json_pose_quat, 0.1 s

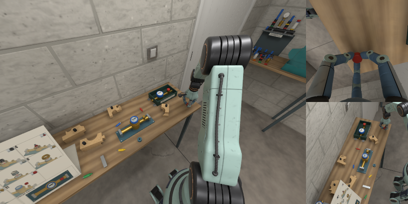R 337 -377 42, 0 -1 -100, 64 -77 1, 17, tips 0 -16 145, 14 9 145, -14 8 145. Base. Camera 39 163 655, 56 -40 -73, -58 -81 0
{"arm": {"position": [0.337, -0.377, 0.042], "rotation": [0.006, 0.941, 0.339, 0.000], "gripper": 0.017, "thumb": [0.000, -0.016, 0.145], "index": [0.014, 0.009, 0.145], "middle": [-0.014, 0.008, 0.145]}, "base": [0.000, 0.000, 0.000]}

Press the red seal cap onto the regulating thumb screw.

{"arm": {"position": [0.346, -0.339, 0.082], "rotation": [0.005, 0.939, 0.343, 0.000], "gripper": 0.030, "thumb": [0.000, 0.016, 0.123], "index": [-0.023, -0.013, 0.109], "middle": [0.024, -0.014, 0.109]}}
